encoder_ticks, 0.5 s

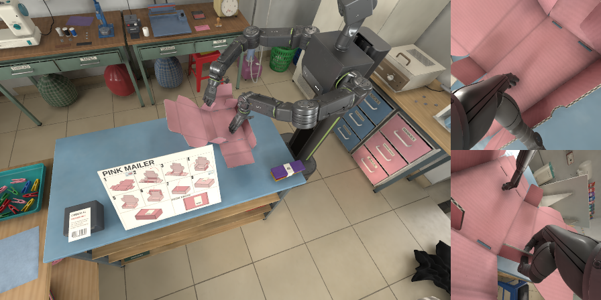R joints 79 35 -92 73 92 -39 -47, 654 -137 888, 35 -13 -93, 29 96 -2, 0, tips 14 30 90, 16 42 92, 5 38 54, -8 34 48, -18 35 43. L joints 93 18 -115 86 90 -65 69, 498 34 858, -52 0 -86, -86 -2 52, 81, tips 13 31 89, 17 -111 89, 4 -109 91, -11 -111 88, -26 -105 69. Torso joints 705. Base. Camera 870 713 1777, -21 -50 -84, -95 30 6
2947,2449,1006,2874,3091,1603,1516,0,14,30,90,16,42,92,5,38,54,-8,34,48,-18,35,43,3111,2251,744,3022,3066,1309,2837,81,13,31,89,17,-111,89,4,-109,91,-11,-111,88,-26,-105,69,705,0,0,2048

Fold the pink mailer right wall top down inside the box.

2965,2501,951,3002,3008,1641,1717,0,18,51,76,21,22,73,5,38,53,-9,35,47,-18,35,43,3093,2245,749,2987,3097,1300,2797,81,13,31,89,17,-111,89,4,-125,83,-10,-111,87,-26,-105,69,703,0,0,2048
